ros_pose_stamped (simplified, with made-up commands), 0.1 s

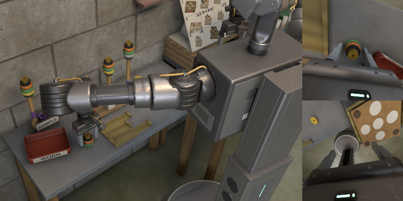R 358 -199 1046, 0 0 -100, 0 -100 0, 110. L 368 483 748, 0 0 -100, -22 98 0, 61. Base. Camera -554 767 1850, 62 -39 -68, -49 -87 6
right_pose: {position: {x: 0.3579, y: -0.1990, z: 1.0456}, orientation: {x: 1.000, y: 0.000, z: -0.001, w: 0.000}}
right_gripper: {position: 0.1100}
left_pose: {position: {x: 0.3678, y: 0.4831, z: 0.7480}, orientation: {x: -0.111, y: 0.994, z: 0.001, w: 0.001}}
left_gripper: {position: 0.0607}
base: {forward: 0.0000, left: 0.0000, turn_left: 0.000}

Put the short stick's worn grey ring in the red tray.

right_pose: {position: {x: 0.3576, y: -0.1992, z: 1.0458}, orientation: {x: 1.000, y: 0.000, z: 0.000, w: 0.000}}
left_pose: {position: {x: 0.3685, y: 0.4829, z: 0.7886}, orientation: {x: -0.106, y: 0.994, z: 0.001, w: 0.000}}
base: {forward: 0.0001, left: 0.0000, turn_left: 0.000}
